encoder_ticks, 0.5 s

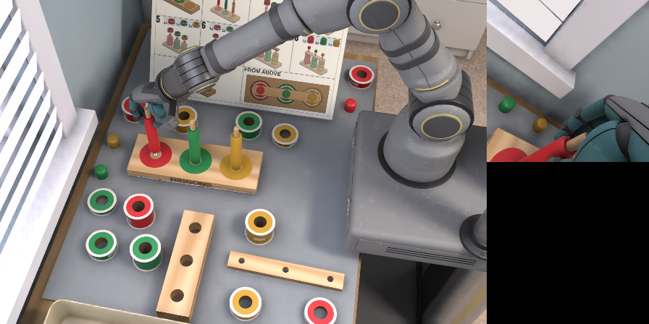R joints -1 27 5 101 -47 23 63, 578 23 910, 1 0 -100, 95 -31 1, 15, tips 13 26 104, 20 53 105, 5 53 105. Torso joints 525. Base. Camera 296 720 1848, 8 -56 -83, -99 -16 2
2031,2358,2110,3201,1514,2310,2767,15,13,26,104,20,53,105,5,53,105,525,0,0,2048

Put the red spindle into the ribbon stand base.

1992,2372,2064,3220,1464,2269,2837,0,14,37,100,19,48,104,5,48,103,525,0,0,2048
